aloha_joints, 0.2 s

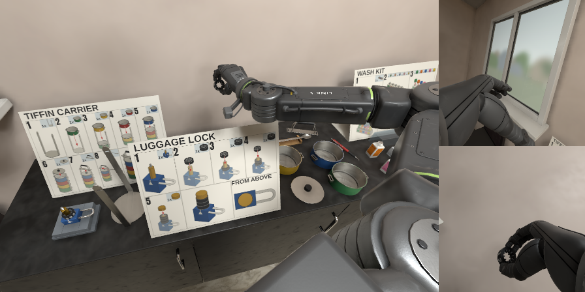R joints 96 79 -105 122 -6 -46 98, 584 -335 330, 74 -5 -67, 67 -4 74, 25, tips 12 20 104, 20 58 105, 5 58 105, -8 36 47, -18 35 43. L joints 74 114 -12 130 90 -65 98, 339 357 638, 80 -39 -46, -57 -75 -34, 81, tips 13 10 103, 18 -89 104, 3 -89 105, -11 -90 102, -24 -88 86. Torso joints 789. Base. Head -32 46. Camera 120 -44 634, 59 -37 -72, -53 -85 0
[1.283, 1.996, -0.216, 2.276, 1.576, -1.129, 1.712, 1.00, 0.013, 0.010, 0.103, 0.018, -0.089, 0.104, 0.003, -0.089, 0.105, -0.011, -0.090, 0.102, -0.024, -0.088, 0.086, 1.671, 1.384, -1.838, 2.121, -0.103, -0.802, 1.702, 0.31, 0.012, 0.020, 0.104, 0.020, 0.058, 0.105, 0.005, 0.058, 0.105, -0.008, 0.036, 0.047, -0.018, 0.035, 0.043, 0.789, 0.000, 0.000, 0.000, -0.558, 0.804]

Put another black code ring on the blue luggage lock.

[1.282, 1.995, -0.218, 2.275, 1.575, -1.127, 1.712, 1.00, 0.013, 0.010, 0.103, 0.018, -0.089, 0.104, 0.003, -0.089, 0.105, -0.011, -0.090, 0.102, -0.024, -0.088, 0.086, 1.671, 1.382, -1.838, 2.119, -0.102, -0.802, 1.702, 0.13, 0.013, 0.032, 0.102, 0.019, 0.051, 0.104, 0.005, 0.053, 0.103, -0.008, 0.035, 0.048, -0.018, 0.036, 0.043, 0.789, 0.007, 0.057, -0.029, -0.556, 0.804]
